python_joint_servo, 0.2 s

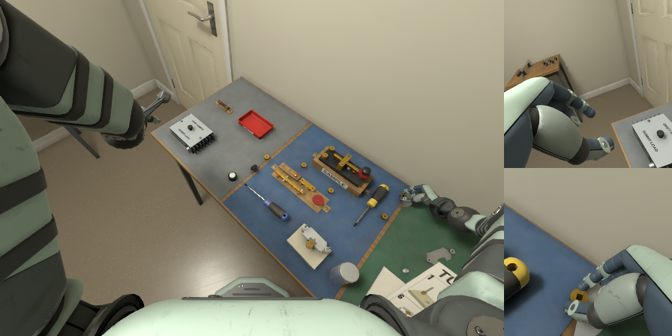R joints 74 54 -2 51 -49 8 7, 463 -546 14, 30 44 -85, 83 -55 0, 8, tips 13 23 105, 13 49 105, 5 37 55, -8 34 49. L joints 151 -7 -1 127 20 27 70, 541 261 329, 53 -19 -83, -56 -81 -18, 18, tips 13 -18 105, 13 -61 106, 6 -37 62, -9 -34 55. Torso joints 830. Base. Head 0 58. Camera 122 -2 747, 53 0 -85, 0 -100 0
right.servo_j([1.287, 0.939, -0.029, 0.887, -0.858, 0.136, 0.116])
right.gripper.move(0.008)
right.move_thumb(0.013, 0.023, 0.105)
right.move_index(0.013, 0.049, 0.105)
right.move_middle(0.005, 0.037, 0.055)
right.move_ring(-0.008, 0.034, 0.049)
left.servo_j([2.629, -0.114, -0.011, 2.218, 0.355, 0.465, 1.217])
left.gripper.move(0.018)
left.move_thumb(0.013, -0.018, 0.105)
left.move_index(0.013, -0.061, 0.106)
left.move_middle(0.006, -0.037, 0.062)
left.move_ring(-0.009, -0.034, 0.055)
torso.move(0.830)
base.move(0.000, 0.000, 0.000)
head.move(0.001, 1.013)

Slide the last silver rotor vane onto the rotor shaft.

right.servo_j([1.430, 0.961, -0.114, 1.002, -0.857, 0.132, 0.062])
right.gripper.move(0.000)
right.move_thumb(0.014, 0.035, 0.102)
right.move_index(0.015, 0.039, 0.102)
right.move_middle(0.005, 0.037, 0.053)
right.move_ring(-0.008, 0.035, 0.047)
left.servo_j([2.632, -0.112, -0.013, 2.224, 0.353, 0.469, 1.216])
left.move_index(0.012, -0.061, 0.105)
head.move(-0.002, 1.011)
